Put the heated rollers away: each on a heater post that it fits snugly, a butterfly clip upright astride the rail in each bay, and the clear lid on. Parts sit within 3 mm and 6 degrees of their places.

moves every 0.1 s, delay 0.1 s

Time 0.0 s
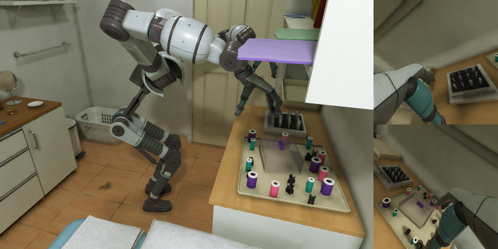C527 R573602482500600500600500506119t521486652i530630654m506630655e441521508 L618606623500600500400500494119t522514652i530370654m506370654e578570735

hold
B500499500
B500496499
B499493497
B498489495
B497485493
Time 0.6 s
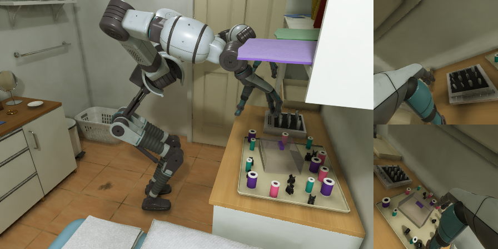C527 R573602481500600500600500506119t521486652i530630654m506630655e441521507 L618606622500600500400500494119t522514652i530370654m506370654e578570734

B497481492
B497477490
B496474489
B496471488
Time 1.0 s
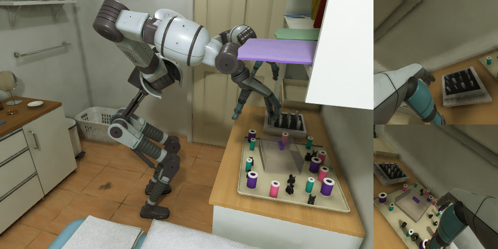C527 R567602469500600500600500503119t521486652i530630654m506630655e436521497 L616606609500600500400500497119t522514652i530370654m506370654e580570719

B495469487
B495466486
B494464485
B494462484
